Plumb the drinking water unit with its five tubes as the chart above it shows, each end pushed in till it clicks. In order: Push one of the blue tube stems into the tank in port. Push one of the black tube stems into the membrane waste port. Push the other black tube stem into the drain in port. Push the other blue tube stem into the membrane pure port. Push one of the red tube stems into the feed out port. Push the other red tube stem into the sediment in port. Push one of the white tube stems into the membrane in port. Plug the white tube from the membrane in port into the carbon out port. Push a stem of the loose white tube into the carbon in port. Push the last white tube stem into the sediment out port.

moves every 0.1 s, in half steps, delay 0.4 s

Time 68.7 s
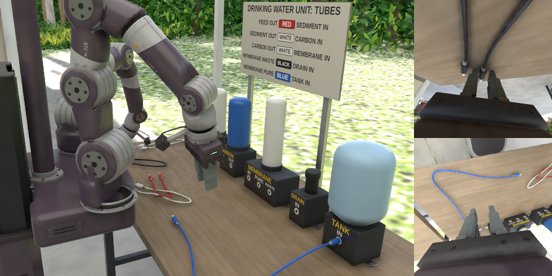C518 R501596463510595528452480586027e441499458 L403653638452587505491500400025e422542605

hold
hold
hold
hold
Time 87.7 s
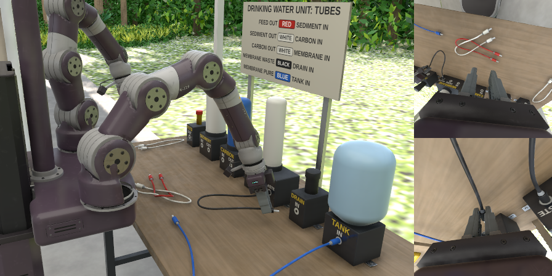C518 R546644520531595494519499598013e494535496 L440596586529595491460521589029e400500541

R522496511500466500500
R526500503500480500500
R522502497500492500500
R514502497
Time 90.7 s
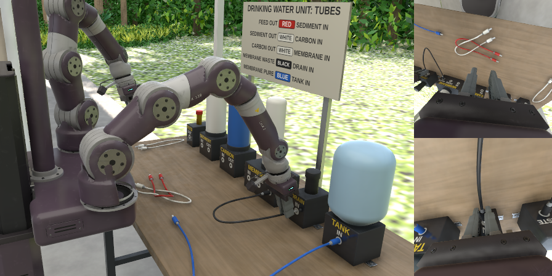C518 R562646516527595514455500589013e504538487 L440596585529595491460521590029e400500541

R514496505502500496500
R516496505
R518496507502502494500
R522496509
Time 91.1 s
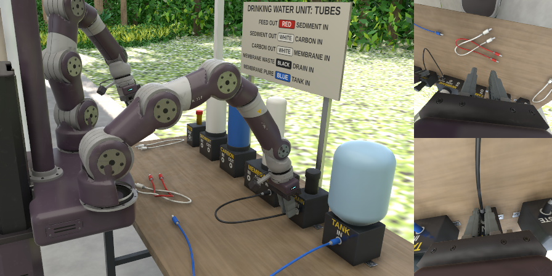C518 R563646517526596513455500589013e505540488 L440596585529595491460521590029e400500541

R524496509502500494500
R522496509502500494500
R528496511
R531496513
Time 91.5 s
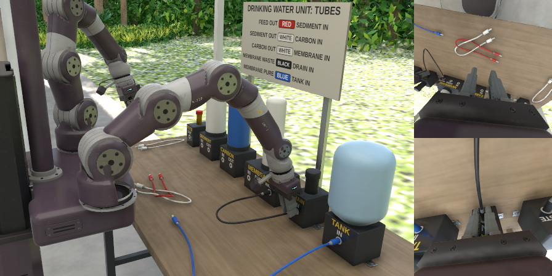C518 R564646517527595513455500590013e506541488 L439596585529595491460521590029e400500541

R504502500500500500500
R502502500
hold
hold
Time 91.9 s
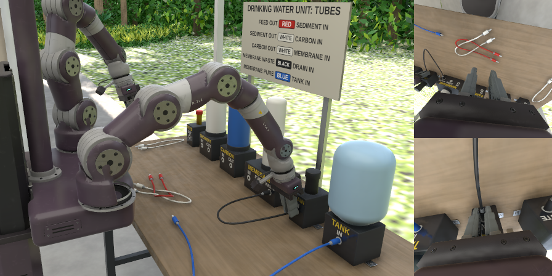C518 R565646518526596513455500589013e506542488 L439596585530595491461521590029e400500541

hold
R500498500
hold
hold
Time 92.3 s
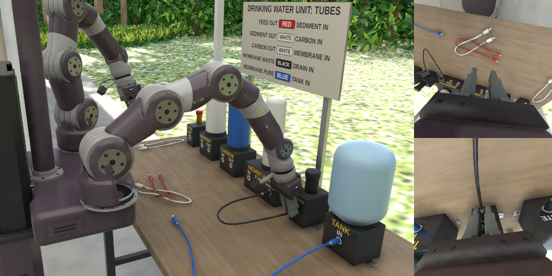C518 R565646518526596513455500589013e506541488 L440596585529595491460521590029e400500541

hold
R498498498
hold
hold
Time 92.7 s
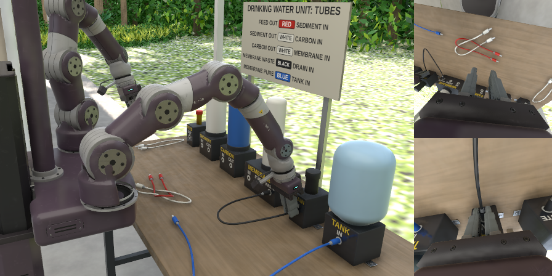C518 R565646518526596513455500589013e506541488 L440596586529595491460521590029e400500541

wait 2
R500500500
R502502500500500500508
hold
R504502500500500500510
hold
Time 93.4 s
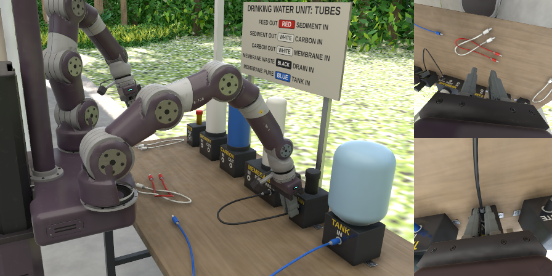C518 R565647518526596513455500589013e506541488 L440596586529595491460521590029e400500541

R500496500500500500504
R492486496
R482478493
R472464489500498498500
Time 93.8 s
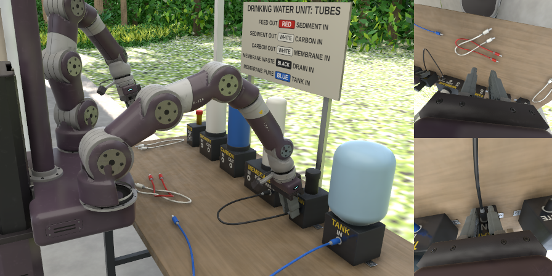C518 R565647518526596513455500589024e506542488 L440596585529595491460521590029e400500541

R459456486498494498500
R441458487496484498500
R422468490492470498500
R404484498488454493500
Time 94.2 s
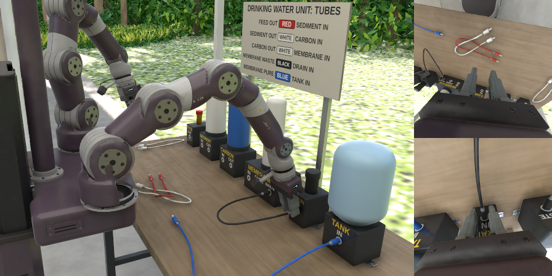C518 R564645517526596513455500589027e505539488 L440596585529595491460521590029e400500541

R392498503486442491500
R383506509488436489500
R383510509492434492500
R393510509496440496500
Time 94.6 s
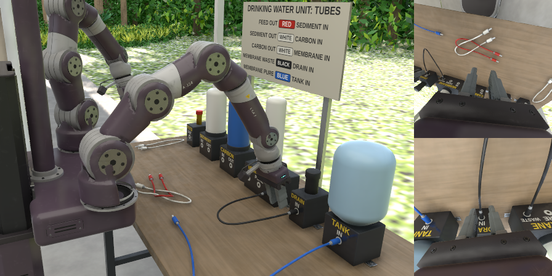C518 R552636515527595514445504583027e497528486 L440596585529595491460521589029e400500541

R401510511498446502500
R401512511500444508500
R387514509501436514500
R376516506501428518500
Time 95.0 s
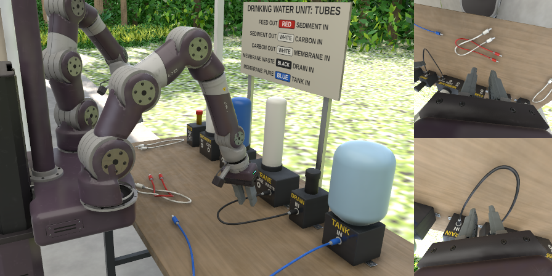C518 R529637516528594518414516549027e486520487 L440596586529595491460521589029e400500541

R376520504499432518500e489510520 Le500498500
R384526501497442516500e487518525
R406528500497458512500
R430528499500474508500
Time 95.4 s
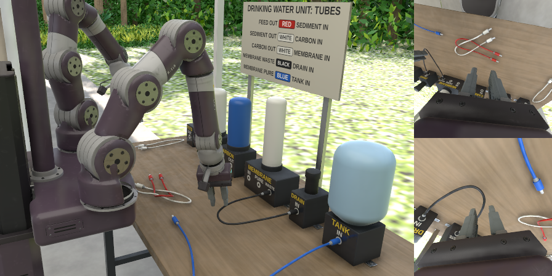C518 R507639518515595527401513509027e483517489 L440596586529595491460521590029e400500541

R454524500500488506500
R474516499
R490508498
hold
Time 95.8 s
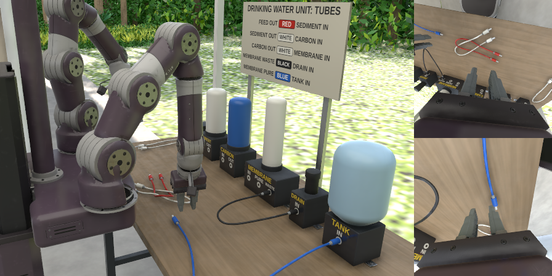C518 R484644519493596526406503467027e480520495 L440596586529595491460520589029e400500541

R498500498
hold
hold
hold
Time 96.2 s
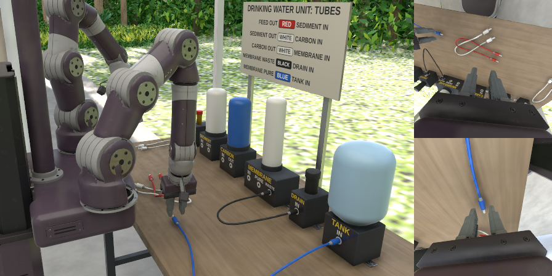C518 R477648519490596526408500462027e480523498 L440596586529595491460521590029e400500541

R500502498504500500500
R502506496508498502500
R504506496508498502500
R502506496508498502500
R502506498508498502500
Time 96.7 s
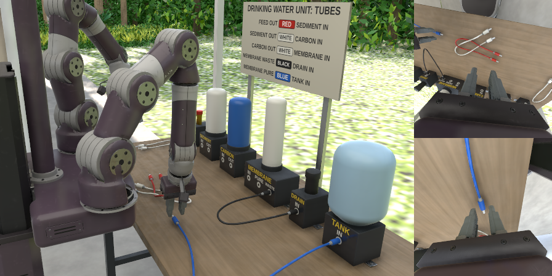C518 R477648518489596526408500462027e480523499 L440596586529595491460521590029e400500541

R502506496508498504500
R502506496508498504500
R500506496508498502500
R500508496
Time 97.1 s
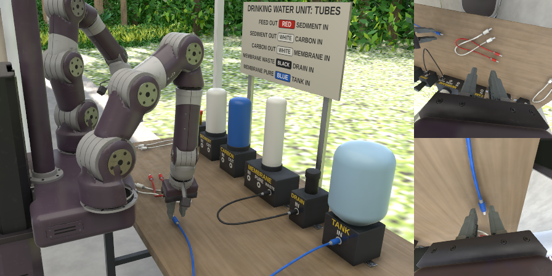C518 R478650518487594531408501461027e483526497 L440596586529595491460521590029e400500541

R500510498
R500510500
R500510500
R498510498
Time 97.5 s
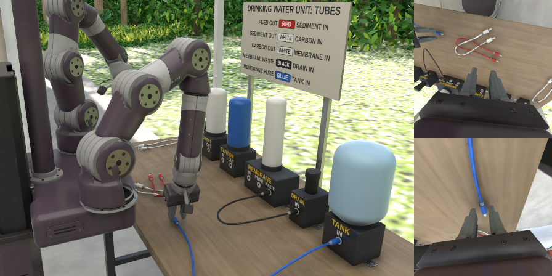C518 R478651517484592536409501459027e487528496 L440596586529595491460521590029e400500541

R500510498
R500510500
R500510500
R498510498
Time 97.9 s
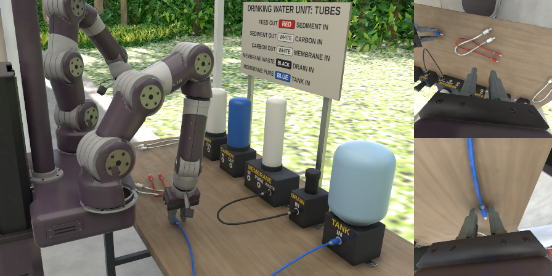C518 R478654517484592536409501459027e489531497 L440596586529595491460521590029e400500541

R500498498
hold
R500500500
hold
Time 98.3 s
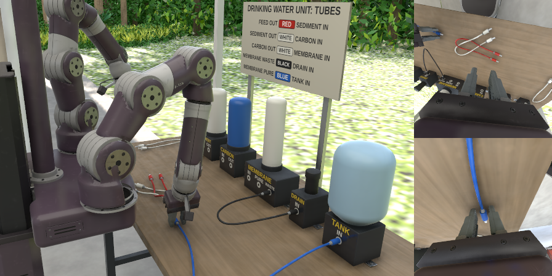C518 R478656517484592536409501459027e490533497 L440596585529595491460521590029e400500541

hold
hold
R498498500500500500494
R498500500
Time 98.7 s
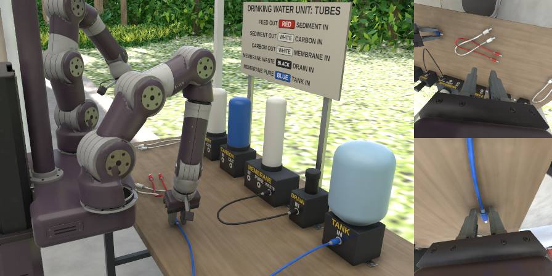C518 R478656517484592536409501459027e490533497 L440596586529595491460521589029e400500541

hold
hold
R500500498500500500479
hold
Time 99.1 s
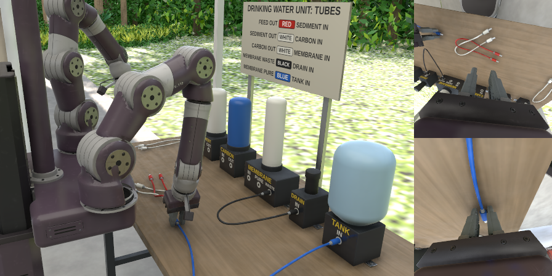C518 R478656517484592536409501459021e490533497 L440596586529595491460521590029e400500541

hold
hold
R500498500
R502490502
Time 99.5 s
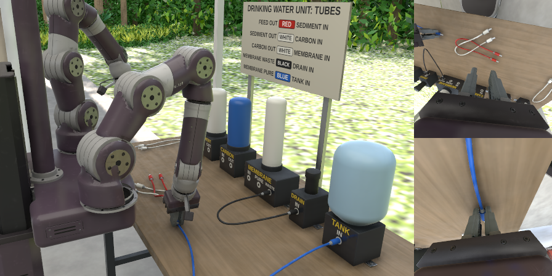C518 R478656517484592536409501459013e490533497 L440596586529595491460521590029e400500541

R504476504
R508462510500504500500
R515454521498510498500
R528454537494524494500
R542462552491538488500
R555474569485556481500
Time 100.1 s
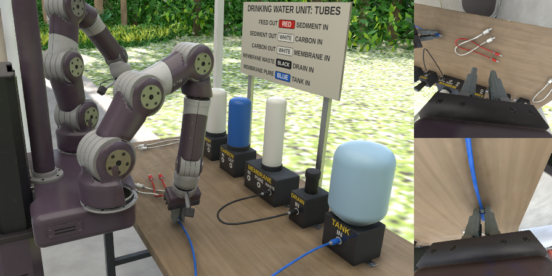C518 R479653518485592536409501459013e489531497 L440596586529595491460521590029e400500541

R563482575481566479500
R555488573481564485500
R545488568482560491500
R549486570488562495500
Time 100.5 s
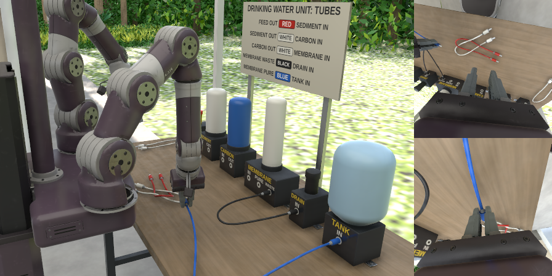C518 R487644528499594533402506481013e480521497 L440596585529595491460520590029e400500541

R556486581496568498500
R558488591506570502500
R558490595516570505500
R560490589522564503500
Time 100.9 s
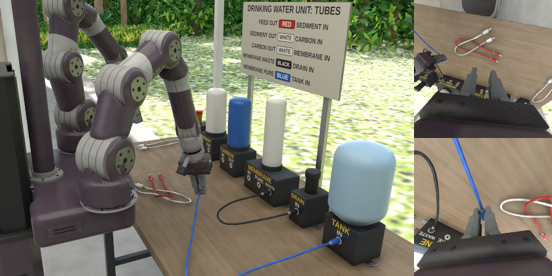C518 R497641544519597515405515527013e469524503 L440596586529595491460520590029e400500541

R565492577522556501500
R565496557518544499500
R562502537514530497500
R551504518508516496500
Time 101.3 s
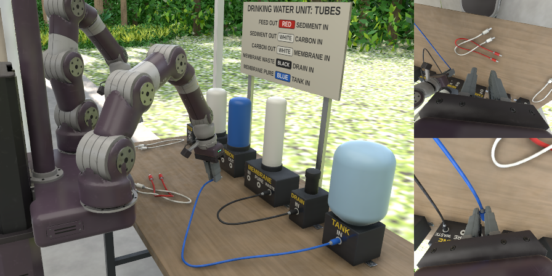C518 R509639564522597509431509572013e472534512 L440596586529595491460520590029e400500541

R536504502
R520502497
hold
hold
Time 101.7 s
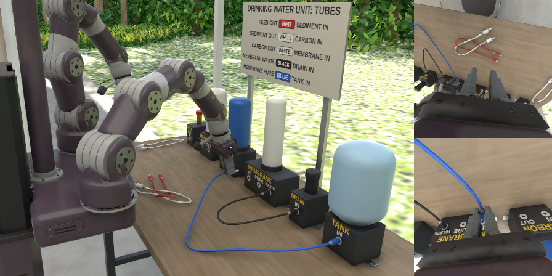C518 R522639575525596513455500589013e478543517 L440596586529595491460521589029e400500541

hold
hold
R504502490
R509506480
R516512467
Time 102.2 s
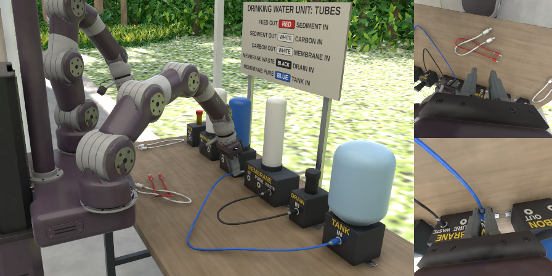C518 R526639575526596513455500589013e480546518 L440596586529595491460521589029e400500541

R522516457500502500500
R526518451
R526518451
R526514461
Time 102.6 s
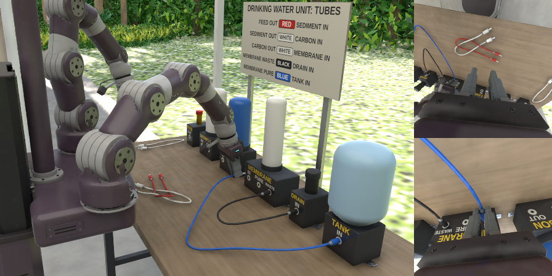C518 R527641573526596513455500589013e481546517 L440596586529595491460521589029e400500541

R523512473
R517506487
R510500496
hold
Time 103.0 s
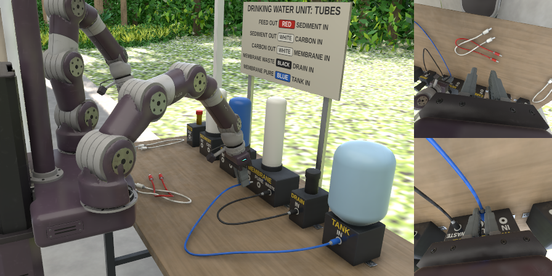C518 R533645563526596513456500590013e485545513 L440596586529595491460521589029e400500541

R500498498
hold
hold
hold
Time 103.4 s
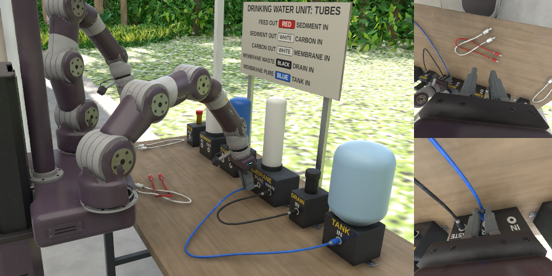C518 R537646561526596513456500590013e488547512 L440596586529595491460521589029e400500541

R502496500
R506496502
R508498504
R510498504
R510496502
R512498503
R514498505
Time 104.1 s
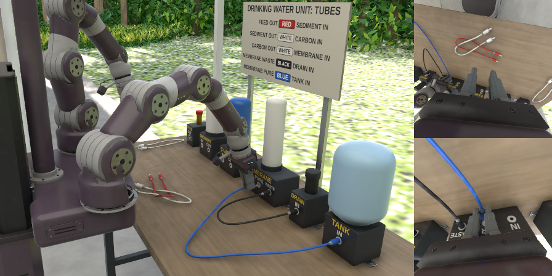C518 R538646561526596513456500590013e488547512 L440596586529595491460521589029e400500541

R516498505502500498500
R514498505502500496500
R516498505
R520498507
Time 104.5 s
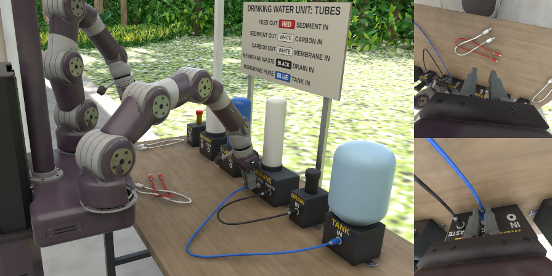C518 R539646562525596513456500590013e489549512 L440596586529595491460521589029e400500541

R522496509504500496500
R522496509504502494500
R524496509
R528496511
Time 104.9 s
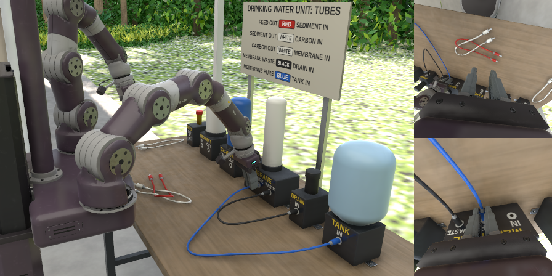C518 R540646563526596513456500590013e490550513 L439596585529595491460521590029e400500541

R504502500500500500500
hold
hold
hold
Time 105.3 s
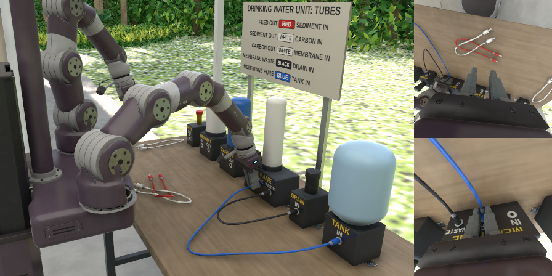C518 R541646564525596512456500590013e490551513 L439596585530595491460521590029e400500541

hold
R500498498500500500500
hold
hold
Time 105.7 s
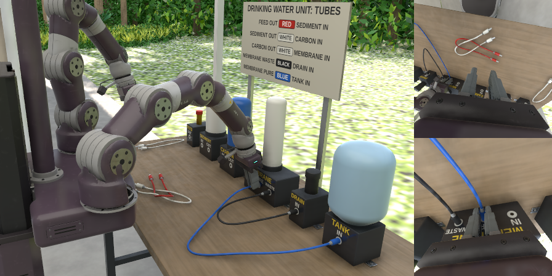C518 R542646564525596512456500590013e490551513 L440596586529595491460521590029e400500541

hold
hold
R500500500
R502502500500500500509
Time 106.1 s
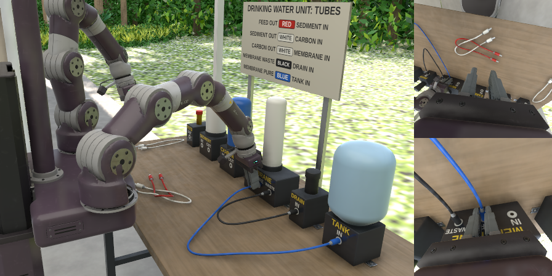C518 R542646564525596512456500590013e490551513 L440596586529595491460521589029e400500541

hold
R502502500502500500510
hold
R500498498500500498505
R492488494
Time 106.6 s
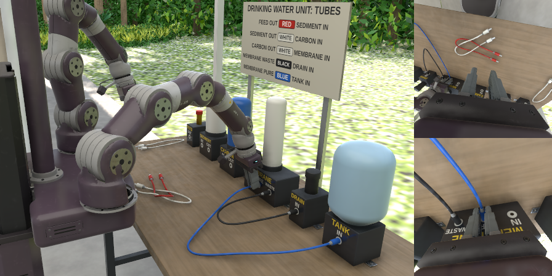C518 R542646564525596512456500590014e490551513 L440596585529595491460521590029e400500541

R484476491500500500500
R475464483500498502500 L502504492502494502500
R467454474502492502500 L509512482504488504500
R462456456504478506500 L520526467506476510500
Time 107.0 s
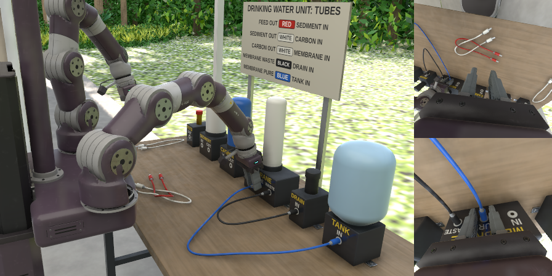C518 R542647564526596512456500590028e490551513 L440596586529595491460521589029e400500541

R459468438504464510495 L532540453507460518497
R463486424503452514500 L539546442509454522500
R468498420503444518500 L543548438507452520500
R470506417501440518500 L545552434505450518500
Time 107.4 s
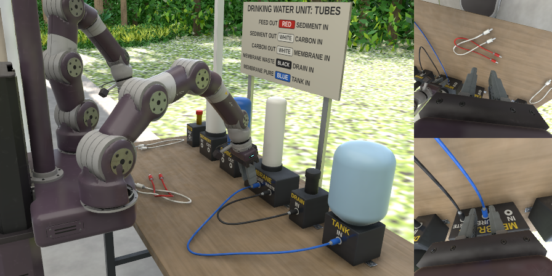C518 R537640561525596514453499588028e487542510 L441598584528596493456519588029e399500540

R468510404501432516500 L549558426503446518500
R467512394501426512497 L554564420503442516500
R467510390504426504500 L558568417506440506500
R469510392510428494500 L560568417508440496500
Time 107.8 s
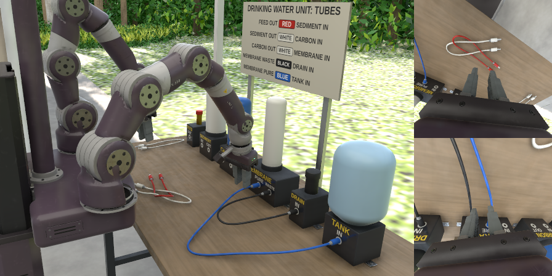C518 R529636544507597523423490564023e487532498 L450609572510599507425503566026e403500544

R469510396517430489500 L558568419512440491500
R471510401521434485500 L558566423515442489500
R474508413523442487500 L553560430515448489500
R477506427520452493500 L545550442514458491500
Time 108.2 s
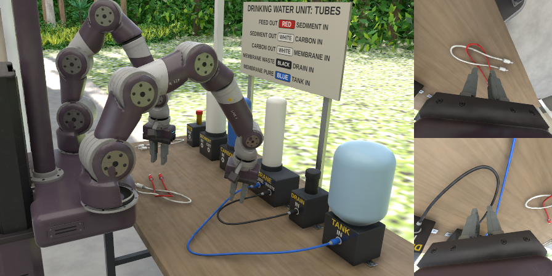C518 R523639522489596525402485515020e490529486 L463624555496599514404492528026e426506546

R482504449514466497500 L530534459510470494500
R487502469508478498500 L517520477504482496500
R491500488 L506510490500492498500
R494500496500498500500 L500502498500498498500
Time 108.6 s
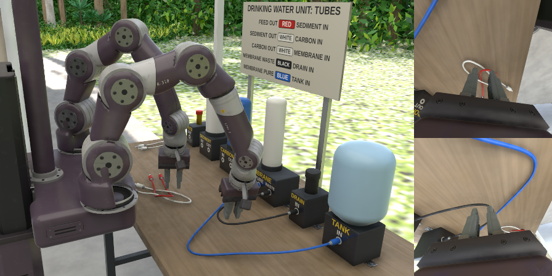C518 R518641502485592535405497468020e490528472 L475637539494597524401498486026e445519534

R498498500
hold
hold
hold
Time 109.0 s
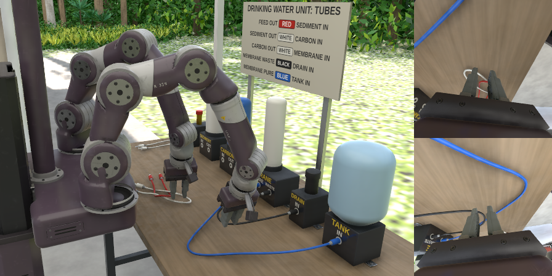C518 R516641496481591538410500456020e490530466 L478641535493596527403500475026e451525528

L500500502
R498500502
hold
hold
hold
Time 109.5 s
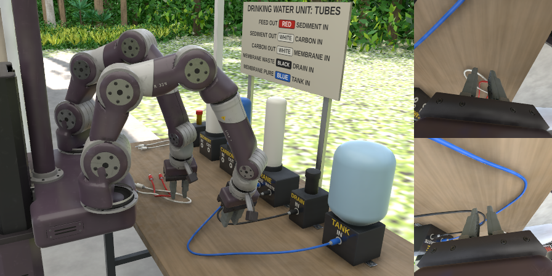C518 R516641496481591538410500456020e490530466 L479641535493596527403500475026e451525528

B500503500
B500513500
B500525500
R494496508 B500537500
B500548500
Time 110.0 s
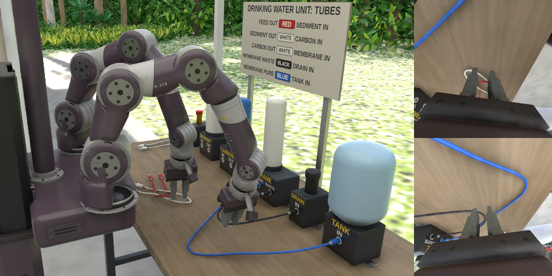C518 R516642496481591538410500456020e491530466 L479641535493596527403500475026e451525528

B500556500
B500561500
B500563500
B500563500
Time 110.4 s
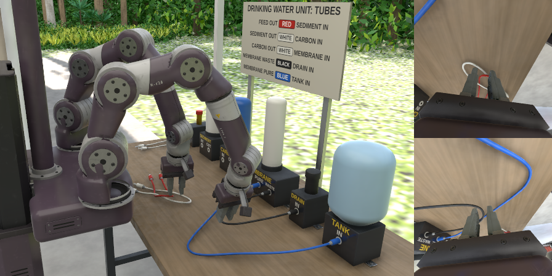C518 R512642504481590538410500456020e486530476 L474641543493596527403500475026e446525537

B500561500
B500556500
B500548500
B500537500
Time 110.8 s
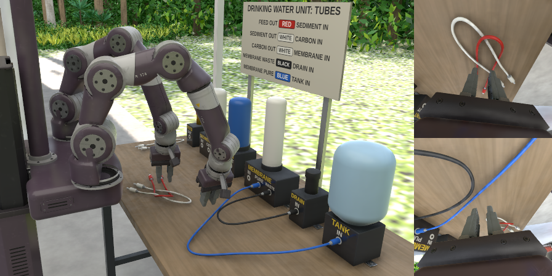C518 R500641528481591538410500456020e475530498 L463641567493596527403500475026e435525560

B500526500
B500513500
hold
hold
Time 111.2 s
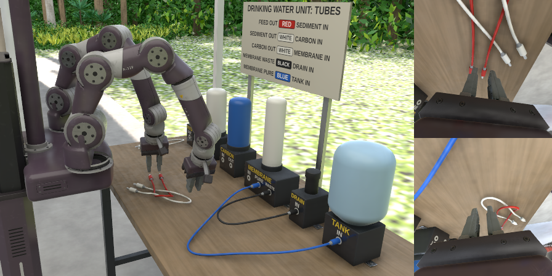C518 R489641550481591538410500456020e464530520 L452641589494596526403501475026e424525582

hold
hold
hold
hold
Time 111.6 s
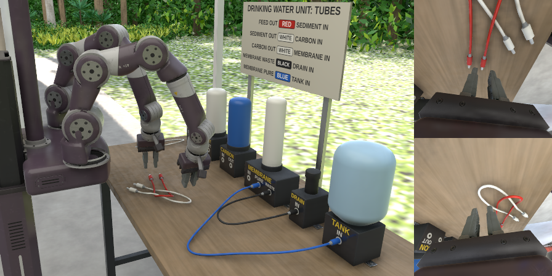C518 R486641556481591538410500456020e461530527 L449641595494596527403500475026e421525588

hold
R498500500
R498510506500496500500
R495524512500492500500
